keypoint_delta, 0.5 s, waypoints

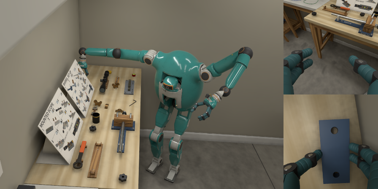R -449 1168 2245, -4 98 -19, -98 -1 18, 50, tips 0 -25 145, 12 42 147, -12 42 146. L 421 984 1494, -74 57 -35, -42 1 91, 71, tips 0 45 145, 12 -44 147, -12 -44 146. Base. Camera 1186, 4 50 86, 100 -7 0

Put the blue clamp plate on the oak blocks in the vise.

R500469501488499501517500496t500524490i500481498m500479497 L500500500498500504501500496t500501500i500500500m500499500
